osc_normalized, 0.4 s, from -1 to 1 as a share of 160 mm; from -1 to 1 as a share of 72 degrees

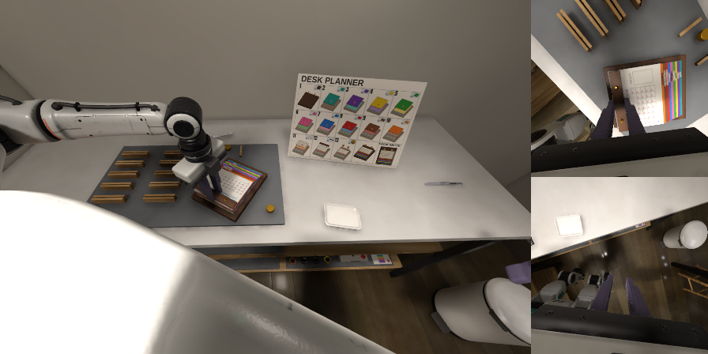R 350 -320 1031, 0 0 -100, 0 -100 0, 30. L 355 296 879, 0 0 -100, 100 -9 0, 23. Base. Head 24 52. Camera 139 31 1341, 57 25 -78, 41 -91 0

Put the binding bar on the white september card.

[0.000, 0.000, 0.000, 0.000, 0.000, 0.000, 0.53, 0.000, -0.001, 0.013, 0.002, -0.001, 0.001, 0.43, 0.000, 0.000, 0.000, 0.000, 0.000]
